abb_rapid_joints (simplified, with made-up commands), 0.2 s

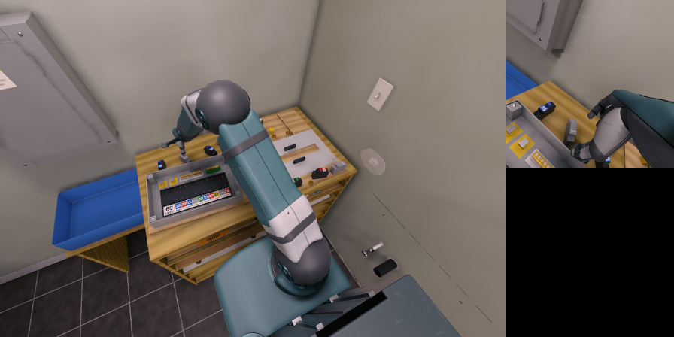R joints -14 43 96 1 15, 686 184 200, 5 17 -98, 100 4 5, 36, tips 15 11 124, 16 82 126, 6 43 75. Torso joints 748. Base. Head -24 54. Camera 4 142 870, 54 -24 -81, -41 -91 0
MoveAbsJ [-14.3,42.7,95.5,0.7,14.9], v10, fine, tool0;
g_MoveTo 36.5;
Set_thumb [15.0,11.3,124.4];
Set_index [15.5,82.4,125.6];
Set_middle [5.7,43.1,74.6];
Set_torso [747.6];
Set_base [0.0,0.0,0.0];
Set_head [-24.4,53.9];

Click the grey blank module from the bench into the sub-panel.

MoveAbsJ [-14.1,53.7,82.6,3.9,1.2], v400, fine, tool0;
g_MoveTo 36.4;
Set_thumb [15.2,10.9,124.3];
Set_index [15.5,82.6,125.6];
Set_middle [5.7,43.1,74.7];
Set_base [-0.1,0.0,0.0];
Set_head [-24.3,53.9];
